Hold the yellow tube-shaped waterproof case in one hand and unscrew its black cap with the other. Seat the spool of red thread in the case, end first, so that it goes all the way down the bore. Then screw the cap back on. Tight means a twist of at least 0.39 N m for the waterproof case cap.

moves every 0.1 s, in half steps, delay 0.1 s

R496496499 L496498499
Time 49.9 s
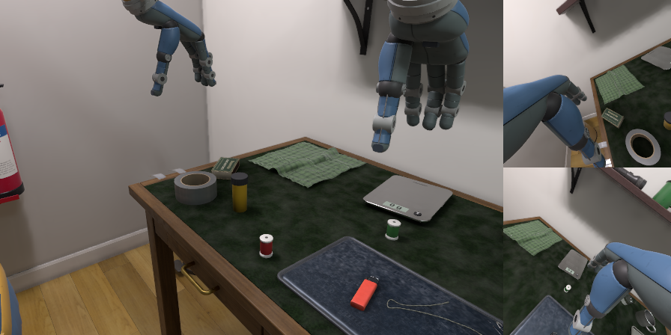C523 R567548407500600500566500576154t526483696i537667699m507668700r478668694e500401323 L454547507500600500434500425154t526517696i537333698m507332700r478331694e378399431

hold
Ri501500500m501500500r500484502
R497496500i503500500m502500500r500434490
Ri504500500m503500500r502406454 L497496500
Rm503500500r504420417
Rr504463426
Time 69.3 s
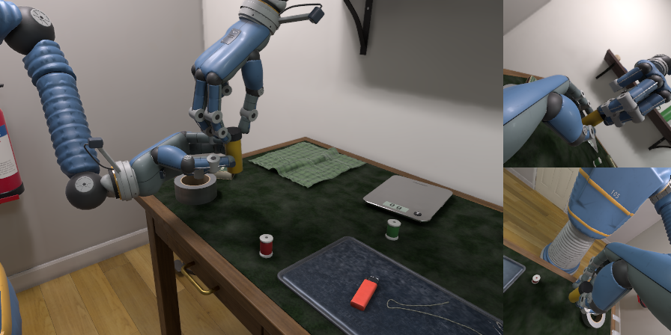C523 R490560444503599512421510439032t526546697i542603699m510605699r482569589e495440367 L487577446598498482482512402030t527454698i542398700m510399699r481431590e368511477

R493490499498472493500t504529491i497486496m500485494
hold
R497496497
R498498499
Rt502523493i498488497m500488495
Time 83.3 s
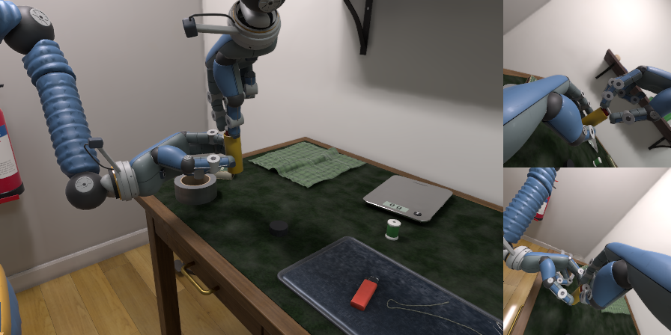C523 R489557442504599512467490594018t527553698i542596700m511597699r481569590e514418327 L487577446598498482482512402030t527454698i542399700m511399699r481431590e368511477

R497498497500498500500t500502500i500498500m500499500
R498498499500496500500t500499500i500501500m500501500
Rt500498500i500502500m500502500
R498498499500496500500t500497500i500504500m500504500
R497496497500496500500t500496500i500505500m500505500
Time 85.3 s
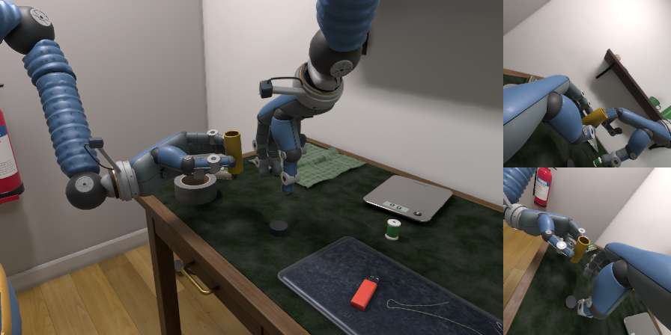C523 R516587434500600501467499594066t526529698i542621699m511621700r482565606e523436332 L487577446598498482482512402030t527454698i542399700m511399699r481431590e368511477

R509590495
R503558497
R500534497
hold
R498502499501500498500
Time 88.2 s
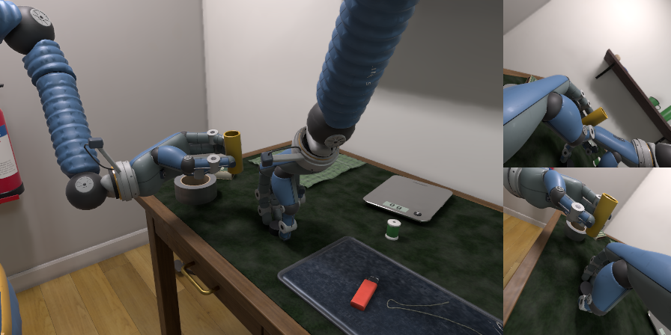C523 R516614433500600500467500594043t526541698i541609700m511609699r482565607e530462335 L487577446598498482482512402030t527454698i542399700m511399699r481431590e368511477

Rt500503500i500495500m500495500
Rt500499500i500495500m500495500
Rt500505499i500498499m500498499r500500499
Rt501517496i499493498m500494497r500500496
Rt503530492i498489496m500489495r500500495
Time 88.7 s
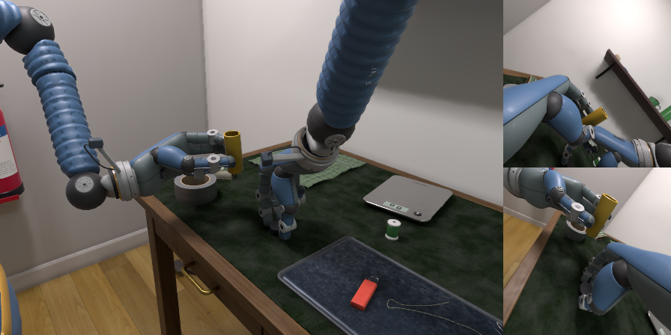C523 R516613433500600500467500595036t526541698i542603700m511603700r482565606e530462335 L487577446598498482482512402030t527454698i542399700m511399699r481431590e368511477

R498494499t503531491i498486496m500487495r500500495
R497486497t503530491i498485496m499485495r500500495
R497472497500498500500r500500495
R498446499500492500500i498484496r500501495e483460514
R500420500501480498500r500501496e473438520
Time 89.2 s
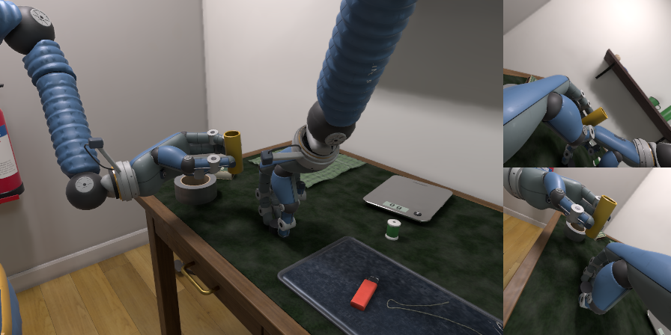C523 R516612432500600500467500594032t527546697i542603700m510603699r482565598e530460335 L487577446598498482482512402030t527454698i542399700m511399699r481431590e368511477

R501394498503456497500r500501496e464426528
R503378497501432496500r500501496e459430534
R507368495499416494500e457440540
R509366492499410494500i497485495r500502498e457454542
R510366490498410493500
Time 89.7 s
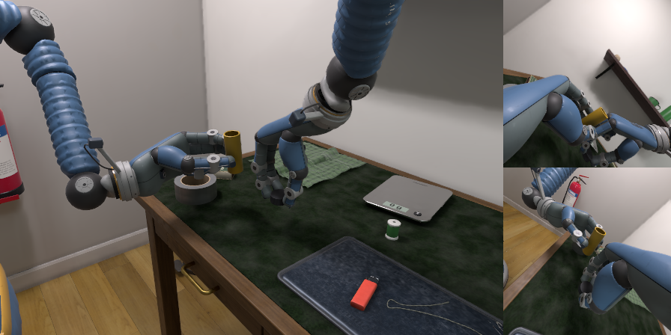C523 R517591433502600504437498577031t527546697i542603700m510603699r482566592e525445336 L487577446598498482482512402030t527454698i542399700m511399699r481431590e368511477

R509366492499412494500r499502498
R506366492498412493500
R504372495498412493500
R487390503498410493500
R465412510498410493500
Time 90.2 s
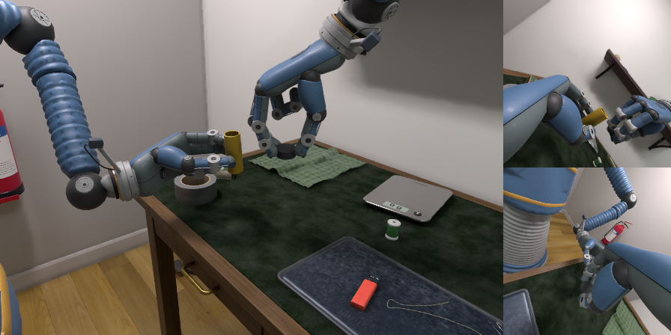C523 R519563431503600508402501521032t527546697i542603699m510603699r481569590e518437341 L487577446598498482482512402030t527454698i542399700m511399699r481431590e368511477

R433448522498412490500
R407476535497412487500
R388498542497412487500
R383506544497414487500e399532616
R397512537498432490500e411532595
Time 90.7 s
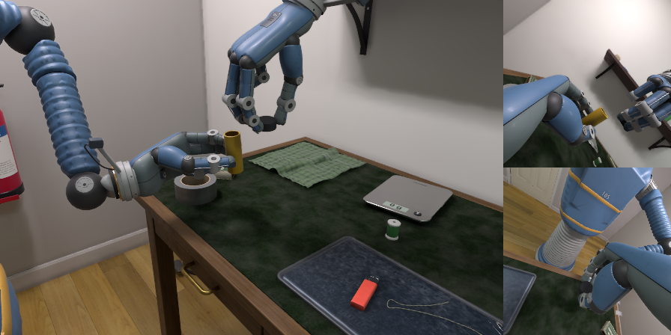C523 R506552437504599511410508456032t527545697i542603699m510603699r481569590e504436357 L487577446598498482482512402030t527454698i542399700m511399699r481431590e368511477

R419512529498454493500e430530572
R448510516500478497500e460528545
R471506507
R489502501
hold
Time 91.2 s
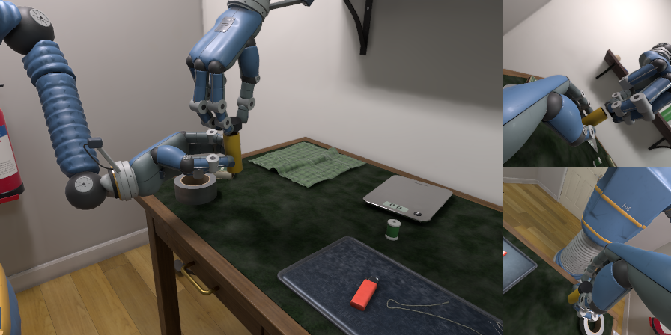C523 R489554443505599511431512429032t527546697i542603699m510603699r481569590e490437369 L487577446598498482482512402030t527454698i542399700m511399699r481431590e368511477

hold
hold
hold
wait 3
R501496493500498500500
hold
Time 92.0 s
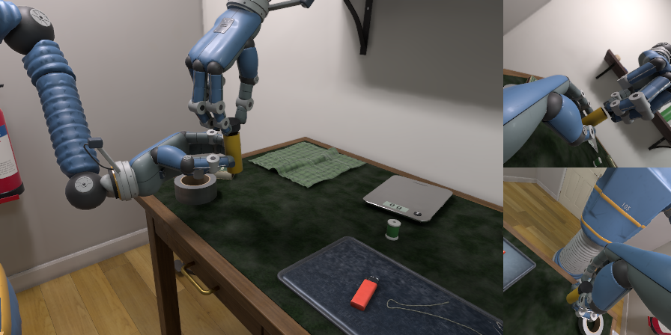C523 R489555443504599512430511429032t527546697i542603699m510603699r481569590e490438369 L487577446598498482482512402030t527454698i542399700m511399699r481431590e368511477

hold
R501498496
Rt502529491m501487495
hold
hold
hold
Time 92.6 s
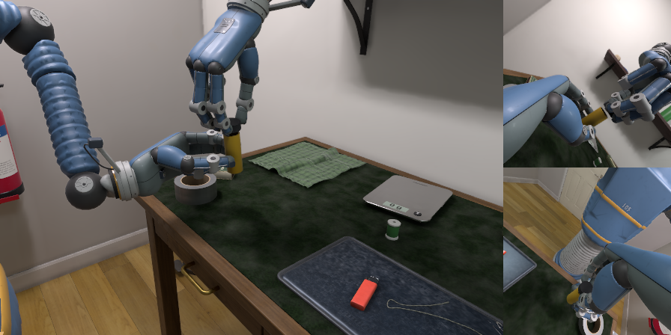C523 R489555443504599511431511428032t527545697i542603699m511603699r481569590e491438369 L487577446598498482482512402030t527454698i542399700m511399699r481431590e368511477

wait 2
L498496499502500501500
R498500496 L498496499505500504500
R500504497 L497494500
R498508499 L498494499506500505500
R500512500 L498496499
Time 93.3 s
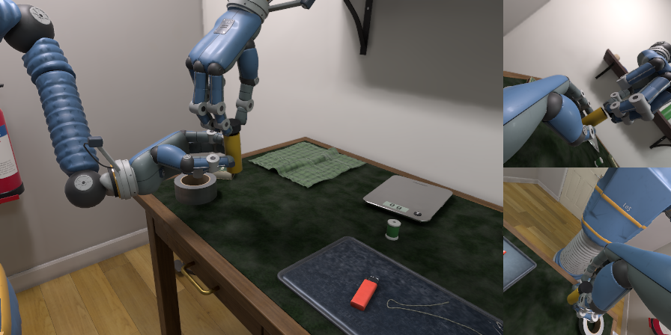C523 R489555443504599511431511428032t527545697i542603699m511603699r481569590e491438369 L487577447598500482482513403030t527454698i542399700m511399699r481431590e368510478

R500516500 Lt503470491
R501518498
R500518497
R500514497
R500510497500502500500
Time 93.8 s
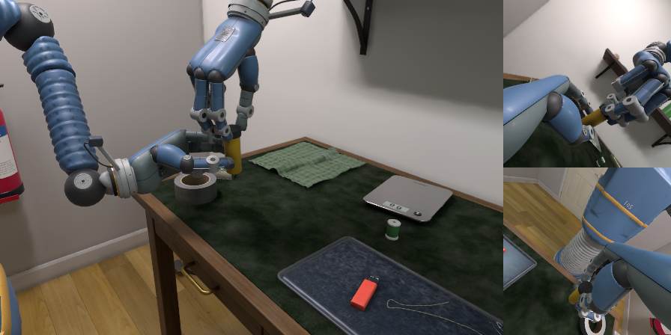C523 R489559444504599511431511428032t527545697i542603699m511603699r481569590e491440371 L486578447598502482482514403030t525454698i541399699m511398699r481431590e368509478

R500508497502510501500
R501506498503522503500 Lt507470491m500514495
R503504497505546504500
R503504497506568508500
R502502494507596511500
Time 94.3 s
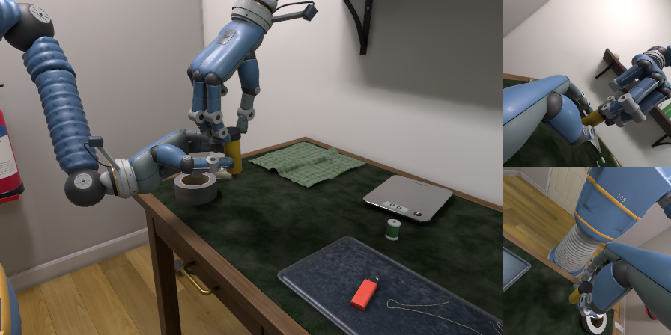C523 R489560444505599511420511441032t526545697i542603699m511603699r481569590e493441369 L486577447598502482482515403030t526454698i542399699m511399699r481431590e368509478

R501498493507614516500
R499496494509626518500e572456404
R499496494509628518500
R499496494509626518500
R497496495509622518500
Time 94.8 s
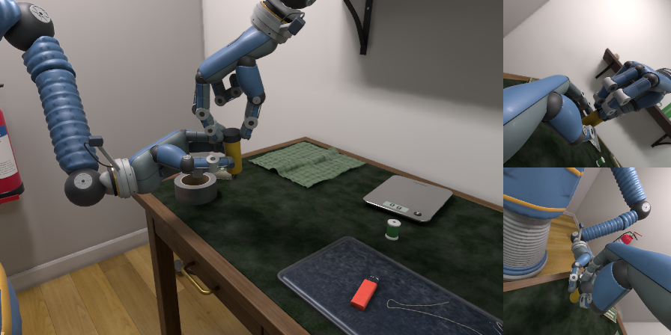C523 R489561444506599511403503523032t526545697i542603699m511603699r481569590e505430351 L486577447598502482482514403030t526455698i541399699m511399699r481431590e368509478

R498496496509616518500
R498496496509610515500
R498496496507608514500
R495498496507604514500
R497500495505604512500e525514476 L498496496
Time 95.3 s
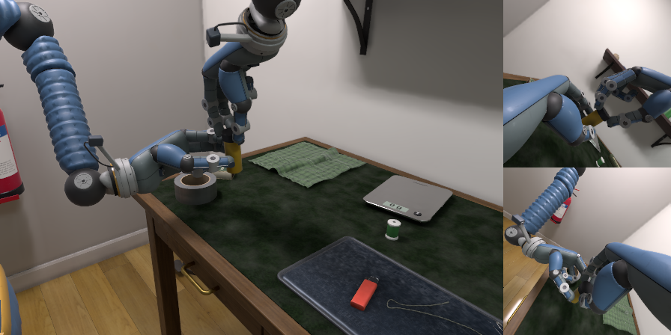C523 R489561443505599511455492589032t526545697i542603699m511603699r481569590e512420333 L487577447598502482482514403030t526454698i542399699m511399699r481431590e368509478

R495498496507604514500e509514502
R497498497507606514500
R494498501507612514500e470510561
R494498501504620514500
R496498502504624514500e430508611
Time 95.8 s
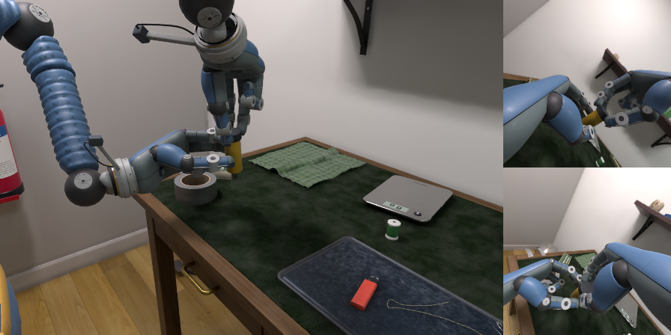C523 R489561443503599512535487593032t526545697i542603699m511603699r481569590e514421332 L487577447598502482482514403030t526454698i542399700m511399699r481431590e368509478

R496498502503626513500
R496500502503628513500
R496500499503628513500e423540613
R496500499503628513500
R496498499503628513500
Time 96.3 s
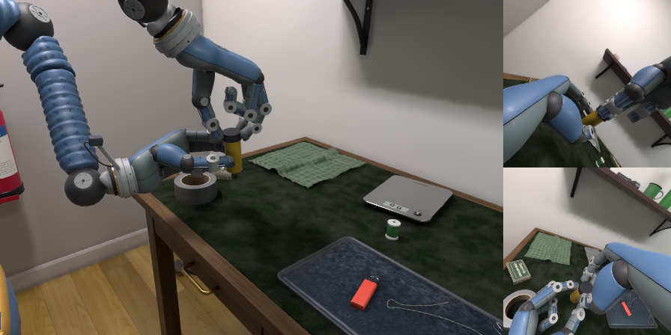C523 R489561444503599512597494523032t526545697i542603699m511603699r481569590e498423354 L487577447598501482482514403030t527454698i542399700m511399699r481431590e368509478

R497498500504628514500
R497498500504628514500t504530491
R500500500504626514500
R501500498506626515500
R501500498506628515500
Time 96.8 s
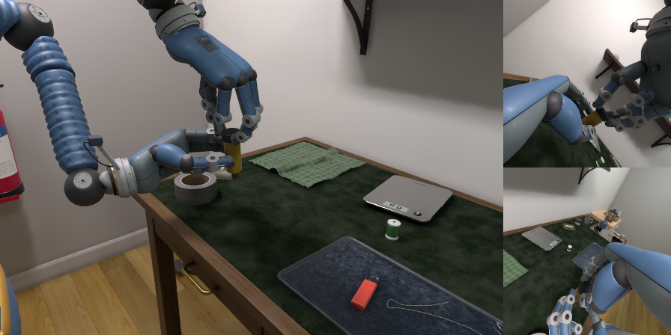C523 R489561444504599511574504433032t527545697i542603699m511603699r481569590e489436369 L486577447598502482482514403030t527455698i542399700m511399699r481431590e368509478

R503498497506628515500
R503498497506628515500
R503498497507628516500
R503500497507628516500e558570480
R504498495507628516500 L503496497
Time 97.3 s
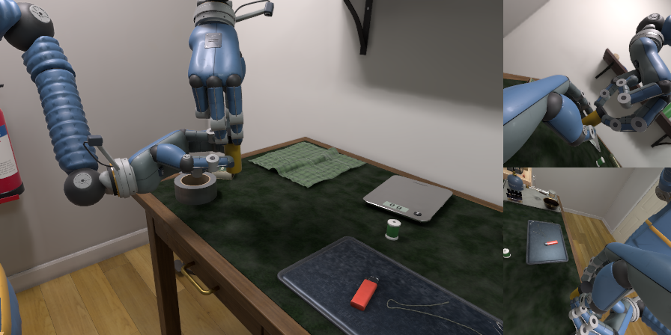C523 R489561444505599511486511402032t527545697i542603699m511603699r481569590e493451374 L486577447598502482482514403030t527455698i542399699m511400699r481431590e368509478

R502498494509618515500
R502498494507602514500e578536443
R501496496507582514500e573536443
R500496497505566512500e563538446
R500498497505554509500
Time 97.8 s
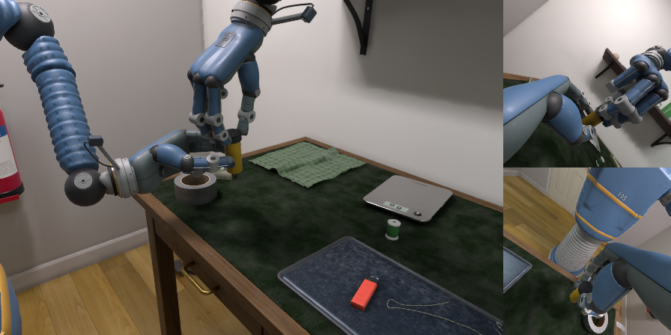C523 R489561444506599511420511441032t526545697i542603699m511603699r481569590e509457362 L487577446598502481481514403030t527455698i542399700m511399699r481431590e368509478

R500498497504542508500e537528468
R500498497503528505500
R498496499
Rt509529492i497485496m499484494
hold
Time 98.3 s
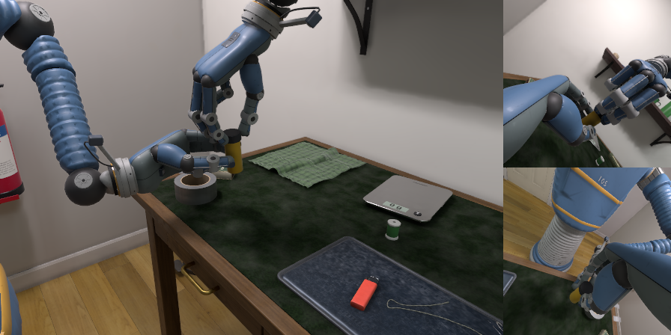C523 R489561444505599512408509462032t522546697i542602699m512605700r481569590e517459354 L487577446598502481481514403030t527454698i542398700m511399700r481431590e368509478

hold
Rt510529491
R500498497500508503500
R500498497500512503500e507528501
R498498496500516503500t511529491i497485495 Lt505471491m499514493
R498498496500514503500e512534495
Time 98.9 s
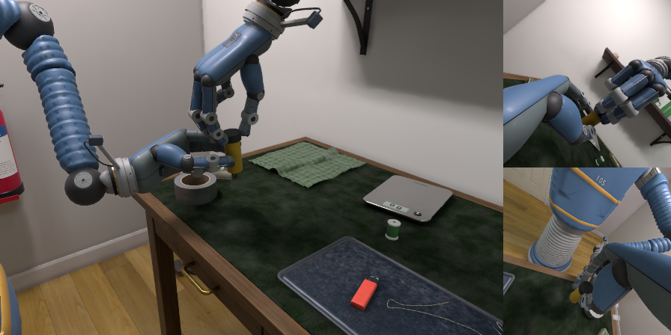C523 R490561444504599511407508465032t523546697i542602699m511605700r481569590e518460353 L487577446598502481480514403030t527453697i542398700m511398700r481431590e368509478

hold
R497498497502506501500
Rt512530491m499484493
hold
hold
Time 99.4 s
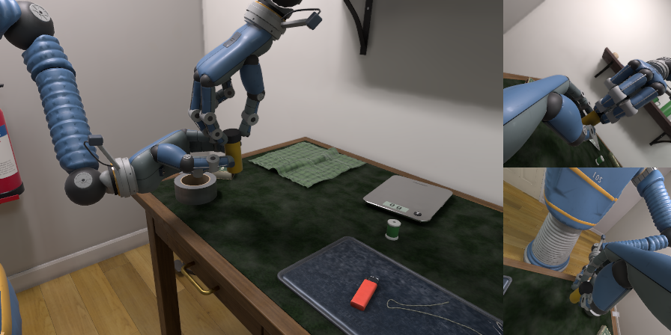C523 R489561444504599512405508469032t523546697i542602699m511604699r481569590e520462351 L487577446598502480480514403030t527453697i542397700m511397700r481431590e368509478

R500498497500496500500 Lt504479495i498515496m499512495
R500498497500490500500t513530492 Lt501493499i499505499m500504499
R498498499498484499500 Lt500501500i500499500m500499500
R497498497498484499500 Lt500502500i500498500m500498500
R497496497498488499500 Lt500503499i500497499m500497499
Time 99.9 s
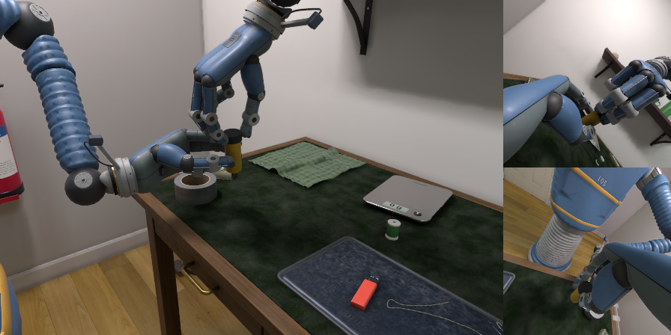C523 R490561444504599512408508462032t530545698i542603699m511602698r481569590e519462352 L487577446598502481481515403033t526454697i542396701m512395701r481431590e368509478

R497496497498492499500t503531491i497483495m500489496 L497498497t501503500i500496500m500497500
R500498500498488499500 L487498500t501513500i500488499m500488499r500503507
R503500505497476497500t500530491 L472498503t501524501i500481500m500481499r500502508
R510504516495456496500 L446496510t500519501r501502508
R511508527495436493500 L420496515t499508501r501501508
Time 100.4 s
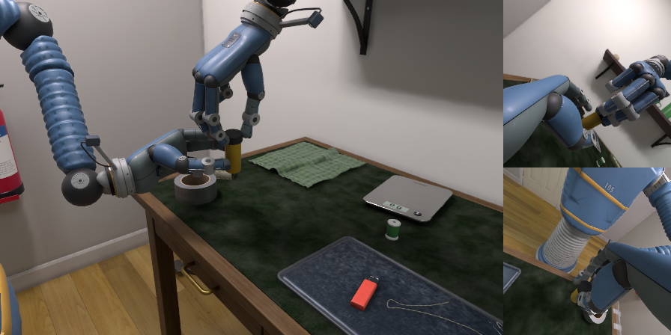C523 R490562444503599511414508450031t533545698i542604700m511601698r481569590e516463356 L484577447598502482482514403068t527473698i542379700m512379700r481433597e367509478

R512516536494418492500t500530491 L398496517i500498500r501502508
R511524540492408491500 L384496521t500498500
R508538538490402490500t499530491 L380496520
R503552534489400491500 L380496520r500500501
R499562530489398491500 L387496518
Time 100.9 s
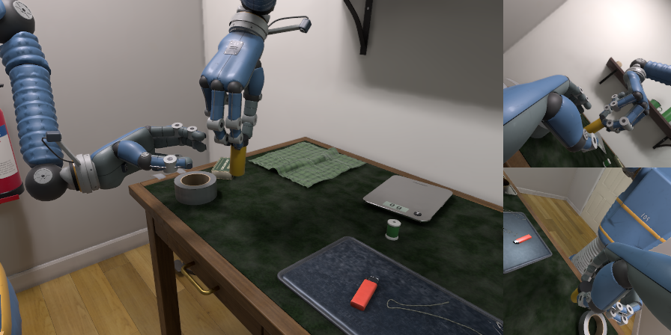C523 R493567452499600507460506408031t532545698i542604700m511601698r481569590e495473377 L462577451598503482482514403075t527476698i542375700m512374699r482435606e354506484

R497568529491398492500 L396496516
R498570524494398492500t499530491 L421496510
R499570520496400492500 L447496505e458500507
R500570510499406492500 L473496501
R500564503502416494500
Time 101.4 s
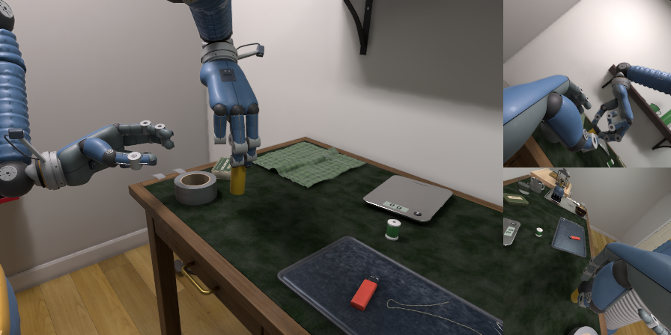C523 R492583459498600499534500406032t530546698i542604700m511602699r481569590e474483388 L443576455598502482482514403075t527476698i542375700m512374699r482435606e340503488

R500554497503444497500
R500542497
R501528496
R500518497
Rt500529491
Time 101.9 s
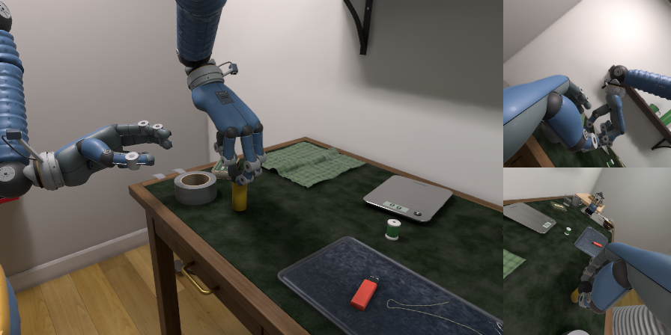C523 R492594459500600500562500421032t529546698i542604700m511602699r481569590e477481387 L442576455598502482482514403075t527476698i542375700m512374699r482435606e338504488

hold
hold
hold
hold
R499498494500498500500t500515496i499491498m500494498
R499498494500496500500t501500500i500499500m500499500
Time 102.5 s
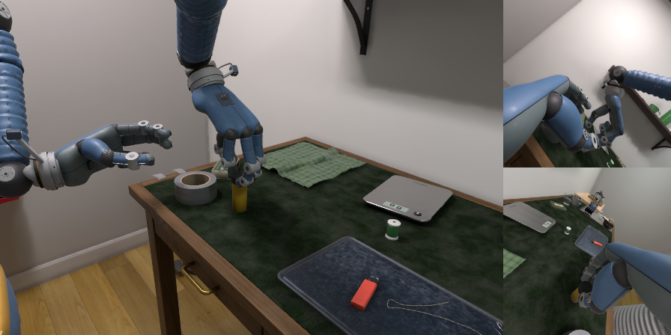C523 R493594459500600500561500421032t528546698i542604700m511603699r481569590e477482387 L442576455598502482482514403075t527476698i542375700m512374699r482435606e338504488

Rt500498500i500502500m500501500
R501498496500496500500t500498500i500503500m500503500
R501498496500496500500t500497500i499504500m500504500
R501498496500496500500t499493500i499508500m500509500r500498504
R501490496500496500500t499485500i500515500m500517500r500498508
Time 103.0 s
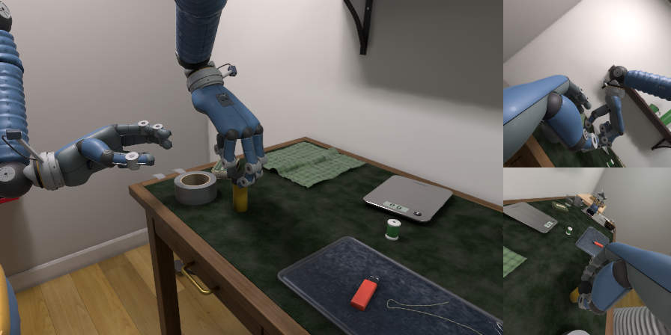C523 R493595459500600500564500423038t528542698i542607700m511606699r481569590e478482387 L442576455598502482482514403075t527476698i542375700m512374699r482435606e338504488

R499482494t499479500i500521500m500522500r500499510
R499466494500496500500t499481500i500519500m500519500r501499509
R498450496500496500500r501498508
R500428497500492500500r501498506
R500408497500490500500r500499504e499440494
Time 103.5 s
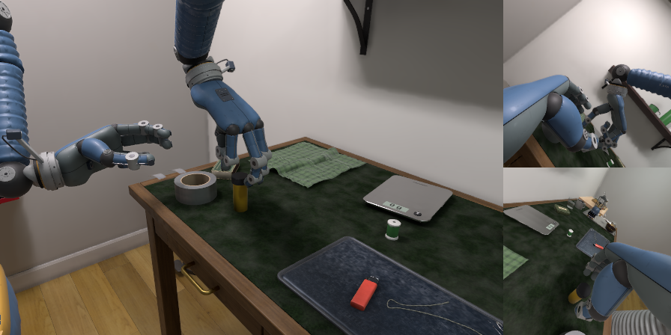C523 R493590459500600500566500425087t527519698i541632700m511631699r482566602e479477386 L442576455598501482482514403075t527476698i542375700m512374699r482435606e338504488

R501396496500488500500e502432491
R501396496499490502500
R501414496499492502500
R501440496
R500468497
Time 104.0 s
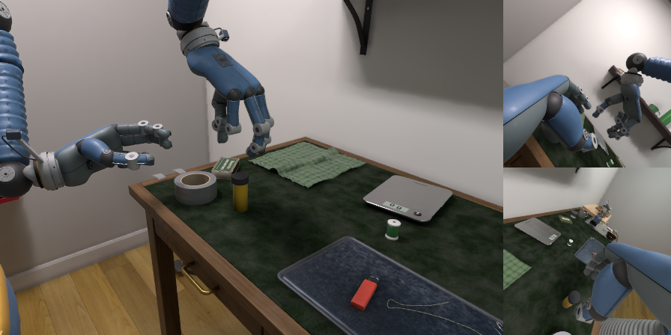C523 R493571459501600501572500430090t527517698i541633700m511632699r482565606e482461383 L442576455598501482482514403075t527476698i542375700m512374699r482435606e338504488

hold
hold
R499498494
hold
hold
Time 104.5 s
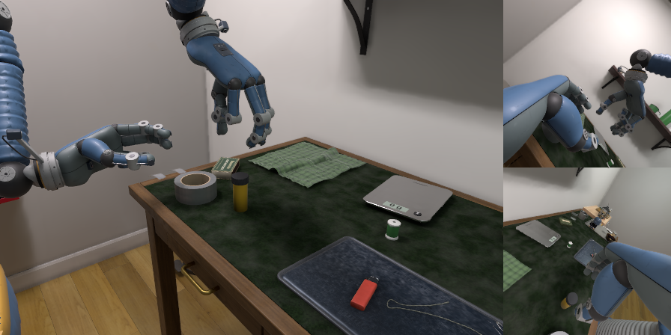C523 R493567459500600500572500431090t527517698i541633700m511632699r482565606e482459382 L442576455598502482482514403075t527476698i542375700m512374699r482435606e338504488

hold
hold
hold
hold
hold
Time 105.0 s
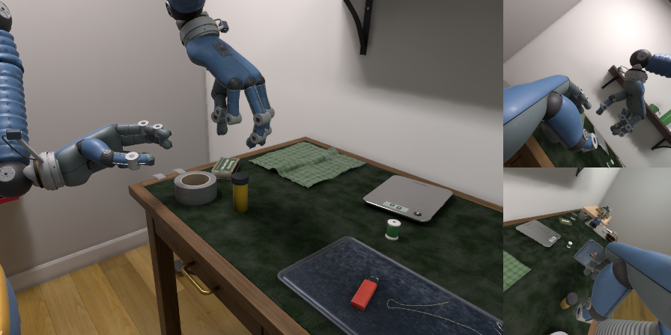C523 R493567459500600500572500431090t527517698i541633700m511632699r482565606e482459382 L442576455598502482482514403075t527476698i542375700m512374699r482435606e338504488

hold
hold
hold
hold
hold
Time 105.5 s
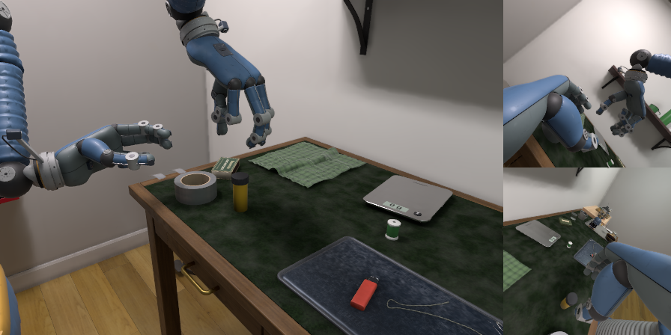C523 R493567459500600500572500431090t527517698i541633700m511632699r482565606e482459382 L442576455598502482482514403075t527476698i542375700m512374699r482435606e338504488

done
